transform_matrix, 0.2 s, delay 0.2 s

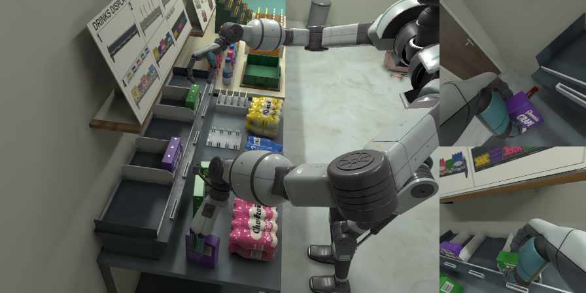R 798 -202 299, -5 67 -74, 100 4 -3, 50, tips 21 23 153, 30 94 154, 6 93 154. L 662 476 119, 0 0 -100, -23 -97 0, 53, tips 21 -21 153, 30 -94 154, 6 -94 155. Base. Camera 562 1095 1089, 8 -74 -67, -99 -15 5
right matrix: -0.011 0.999 -0.053 0.798 0.738 0.044 0.674 -0.202 0.675 -0.031 -0.737 0.299; gripper: 0.050; thumb: 0.021 0.023 0.153; index: 0.030 0.094 0.154; middle: 0.006 0.093 0.154
left matrix: 0.972 -0.235 0.000 0.662 -0.235 -0.972 0.005 0.476 -0.001 -0.005 -1.000 0.119; gripper: 0.053; thumb: 0.021 -0.021 0.153; index: 0.030 -0.094 0.154; middle: 0.006 -0.094 0.155
base: 0.000 0.000 0.000

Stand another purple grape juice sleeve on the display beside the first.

right matrix: -0.011 0.998 -0.054 0.798 0.738 0.045 0.674 -0.202 0.675 -0.032 -0.737 0.299; thumb: 0.021 0.022 0.153; middle: 0.006 0.094 0.155
left matrix: 0.972 -0.235 0.002 0.661 -0.235 -0.972 0.004 0.475 0.001 -0.005 -1.000 0.107; gripper: 0.052; thumb: 0.021 -0.021 0.154; index: 0.030 -0.094 0.155
